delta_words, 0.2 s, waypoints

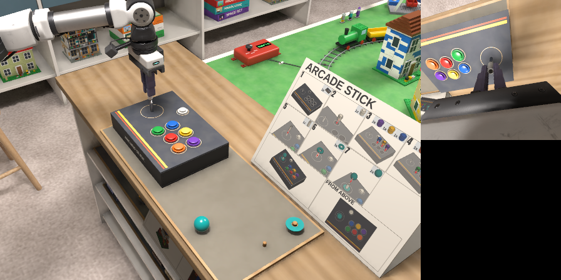R -165 637 978, 0 100 0, -56 0 83, 13. Camera 773, 0 64 77, 100 0 0

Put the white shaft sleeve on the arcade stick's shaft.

R right 1 down 8 tipaway 0 close 12
